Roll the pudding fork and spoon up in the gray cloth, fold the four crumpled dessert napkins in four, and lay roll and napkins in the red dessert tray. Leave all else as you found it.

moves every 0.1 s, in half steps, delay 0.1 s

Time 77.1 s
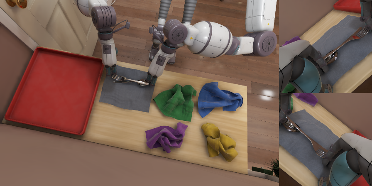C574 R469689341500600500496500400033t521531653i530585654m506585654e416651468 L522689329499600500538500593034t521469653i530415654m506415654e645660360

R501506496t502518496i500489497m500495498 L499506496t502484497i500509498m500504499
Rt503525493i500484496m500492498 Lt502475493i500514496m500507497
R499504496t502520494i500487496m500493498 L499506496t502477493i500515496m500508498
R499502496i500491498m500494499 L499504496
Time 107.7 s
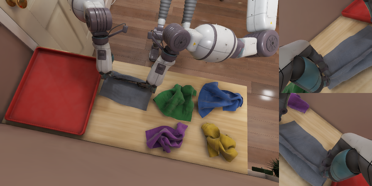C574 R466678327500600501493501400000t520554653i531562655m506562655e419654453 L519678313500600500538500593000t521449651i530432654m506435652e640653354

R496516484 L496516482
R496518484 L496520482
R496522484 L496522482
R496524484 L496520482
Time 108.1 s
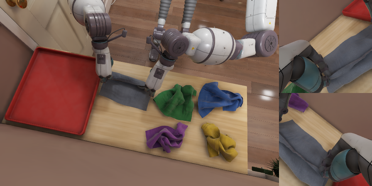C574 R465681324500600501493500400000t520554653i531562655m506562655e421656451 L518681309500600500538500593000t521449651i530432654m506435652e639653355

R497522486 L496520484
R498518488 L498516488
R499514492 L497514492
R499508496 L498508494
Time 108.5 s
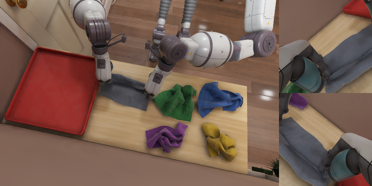C574 R465685321500600501493501400000t520554653i531562655m506562655e422658450 L518685306500600500538500593000t521449651i530432654m506435652e638654355

hold
L500500500
hold
hold
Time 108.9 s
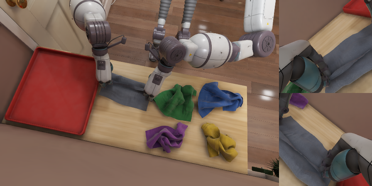C574 R465686321500600500493500400000t520554653i531562655m506562655e423659450 L517686306500600500538500593000t521449651i530432654m506435652e638655355

hold
Rt504523490i498486493m501493495 Lt503483493i499512495m500502499
R499500498t503508496i499498498m500502498 L499500498t501495498i499504498m500496501
Rt502489500i500513501m500514500 Lt500508501i499494500m500489502
Rt502485500i500513500m500514500 Lt500514502i500491501m500487502
Rt502483501i500513500m500515501 Lt501516502i500489501
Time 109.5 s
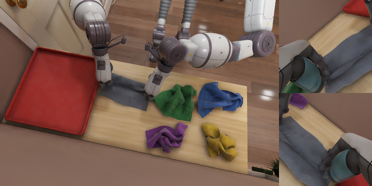C574 R464686320500600500493500400000t519554652i531565654m506565654e423659450 L517686305500600500538500593000t521449651i530431653m506431653e638655355

Ri499507500m500506500 Lt500509501i500494501
hold
Rt500499500 Lt500499500
Ri499500500
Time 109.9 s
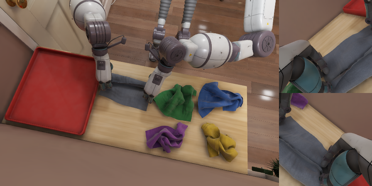C574 R464686320500600500493500400020t521538653i531578655m506578655e423659450 L517686305500600500538500593021t521463653i530421655m506422654e638655355

R501500497 L499500498
R501500496
L501500496
R499498496t500496500i500504500m500504500 L500498494t500504500i500496500m500496500
R498494494t500493500i500507500m500507500 L498494494t500508500i500493500m500493500
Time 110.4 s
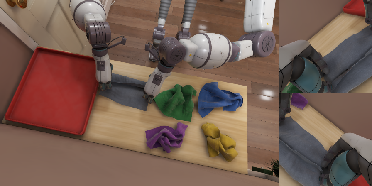C574 R465686320500600500493500400020t521538653i530578655m506578655e423659449 L517686305500600500538500593020t521462653i530421655m506422654e638655355

R499488492t500491500i500508500m500508500 L495488493t500509500i500492500m500492500e497488492
R499484492t500494500i500506500m500506500 L495484493t500506500e497484491
R498482490 L496482489
R498484488 L494486489
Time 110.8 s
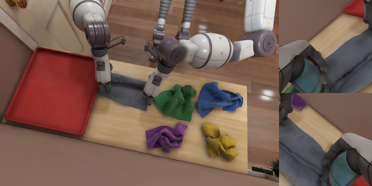C574 R464684318500600500493500400036t521530653i530586655m506586655e423659447 L517684304500600500538500593036t521470653i530414655m506414654e637653354

R499490485 L493492486
R498496484500502500500 L490498484
R497500480500504500500 L488502479500502500500
R495504476500506500500 L485502476500504500500
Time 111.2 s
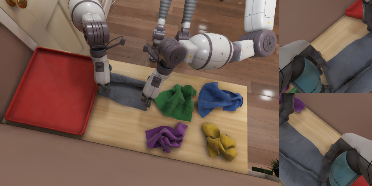C574 R464682316500600500492500400038t521529653i530587655m506587655e424658444 L515682301500600500538500593038t521471653i530413655m506413654e635651353

R497506474500506500500 L483502470500506500500
R496506472500508500500 L480504469498506501500
R495504470500508500500 L481504471498506501500
R494504472498508501500 L483506472
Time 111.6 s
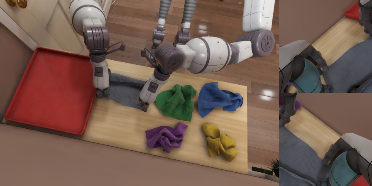C574 R463683311500600501488501401038t521529653i530587655m506587655e427660440 L512682295500600500541500591038t521471653i530413655m506413654e631650352

R494504477498508501500 L485504476500504500500
R498502482 L487504481500504500500
R500500487500504500500 L491500486
hold
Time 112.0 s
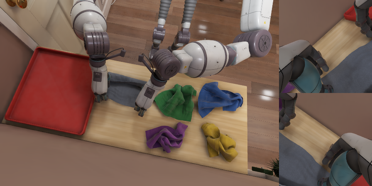C574 R462683306500600500483500401038t521529653i530587655m506587655e429661436 L509683291500600500544499590038t521471653i530413655m506413654e628649351

R500502500
hold
hold
R500504500 L500506500
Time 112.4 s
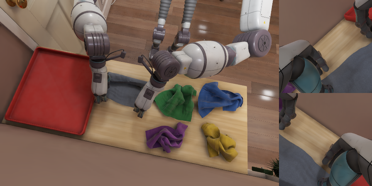C574 R462684305500600500482500402038t521529653i530587655m506587655e430662435 L508683289500600500544500590038t521471653i530413655m506413654e627649351

R500510500 L500512500e504500501
R501516502498500501500 L500518500
R499518503 L499518498
R499516503 L499518498
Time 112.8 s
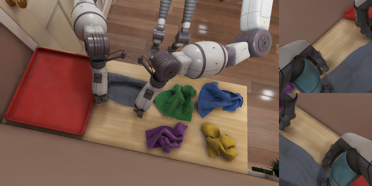C574 R462685305500600500482500402038t521529653i530587655m506587655e430662436 L508685289500600500544500590038t521471653i530413655m506413654e627649351

R500512500 L499516498
R500508500500498500500 L500510500
hold
L500500500
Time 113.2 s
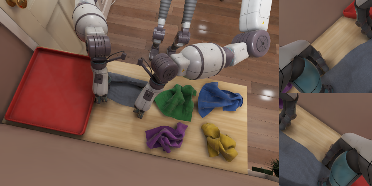C574 R462688305500600500483500402038t521529653i530587655m506587655e430663437 L508688289500600500544500590038t521471653i530413655m506413654e627650352

hold
L500502500500502500500
hold
L500500500
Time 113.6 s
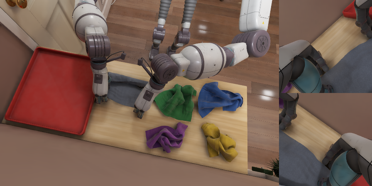C574 R462688305500600499483499401038t521529653i530587655m506587655e430663437 L508689289500600500545500590038t521471653i530413655m506413654e627650352

R500502500 L500500500
R500506500 L500504500
R500508500 L500508500
R500510500 L500510500
L500512500
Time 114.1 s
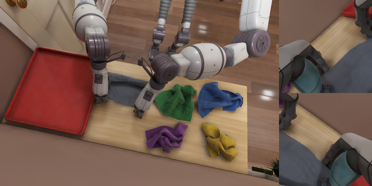C574 R462688305500600499483499401038t521529653i530587655m506587655e430663437 L508689289500600500545500589038t521471653i530413655m506413654e627650352

L500512500500500500500
hold
R502512499 L499510498
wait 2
Rt501499501i501499500 Li501500500
hold
Rt501498501
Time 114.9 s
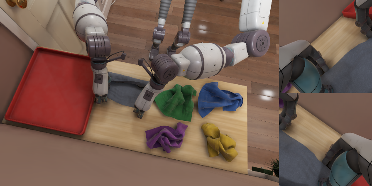C574 R462688305500600499483499401037t521530653i530587655m506587655e430663437 L508689289500600500545501589038t521471653i530413654m506413654e627651352

Lt501501500
Lt501501501
Ri499500500
R500510500
R499510498502500499500t502497500
R499512498 Li499500500
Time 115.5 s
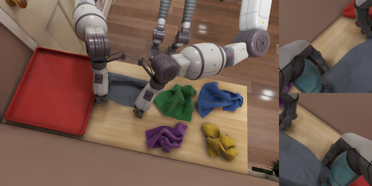C574 R462688305500600500483500401037t521530653i530587655m506587655e430663437 L508689289500600500545500589038t521471653i530413654m506413654e627651352

Ri500501500
hold
R500510500
hold
Lt502501500
Rt500499501i500502501
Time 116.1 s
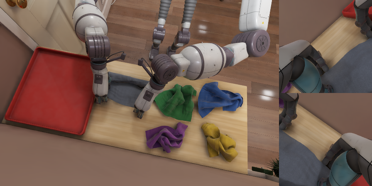C574 R462689305500600500483500401038t522528653i530586654m506587655e430663437 L508689289500600500545500589038t521471653i530413654m506413654e627651352

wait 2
R500512500t500499500 Lt502501500
Ri501502500 Li501499501
hold
L500510500502498499500
Rt499499500i500502501
L498512501t500501500i500499500
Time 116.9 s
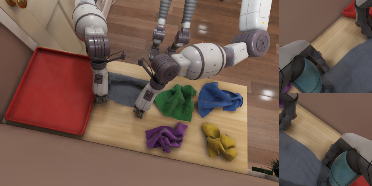C574 R462688305500600500483500401038t522529653i530587654m506587655e430663437 L508689289500600500544500590038t523472653i530413655m506413654e627651352

Lt499500500
hold
Ri500503500 Lt499499500
R499512498 Lt498499500
L499510498
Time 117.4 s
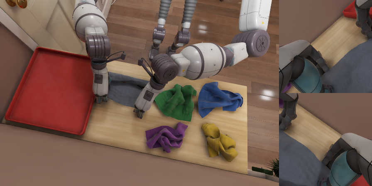C574 R462688305500600500483500401038t521528653i530587655m506587655e430663437 L508689289499600500544500590038t522472653i530413655m506413654e627651352

Li500499500
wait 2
Rt500503500i500498500m500496500 Lt500497500i500503500m500503500
Rt500505500i500496500m500495500 Lt500495500i500504500m500504500
Rm500495500 L499512498m500504500
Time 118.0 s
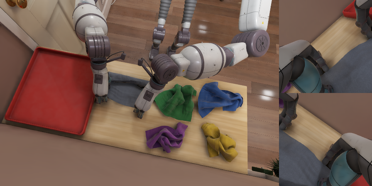C574 R462688305500600500483500401038t521528653i530587654m506587655e430663437 L508689289500600500544500590037t521471653i530413654m506413654e627651352

Rt500506500i500495500m500495500 Lt500495500i500505500m500504500
Rt500506500i500495500m500495500 L500512500t500495500i500505500m500504500
Rt500506500i500495500m500495500 Li500505500m500504500
Rt500507499i500495500m500495500 L500512500t500495500i500506500m500504500
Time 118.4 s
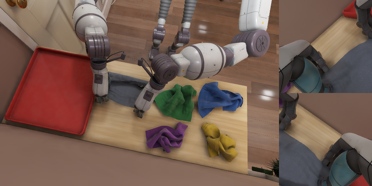C574 R462688305500600500483500401030t521531654i530583655m506580655e430663437 L508689289499600500544500590029t521466653i530415655m506419654e627651352

Rt500508499i500495500m500495500 Lt500495500i500507500m500504501
Rt500509499i500495500m500495500 Lt500495500i500508499m500504500
Ri500494500m500494500 Lt500495500i500509499m500505500
Rt500505500i500494500m500494500 Lt500495500i500509499m500506500
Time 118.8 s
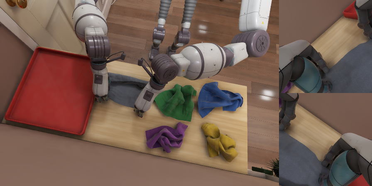C574 R462688305500600500483500401018t521537653i530578655m506574655e430663437 L508689289499600500544501590019t522461653i530418656m506424655e627651352

Rt500504500i500493500m500494500 L500510500t500495500i500507500
Rt500504500i500492499m500494500 Lt500495500i500506500m500505500
Rt500505500i500491499m500494500 Lt500494500i500506500m500506500
Rt500505500i500491499m500494500 Lt500494499i500507499
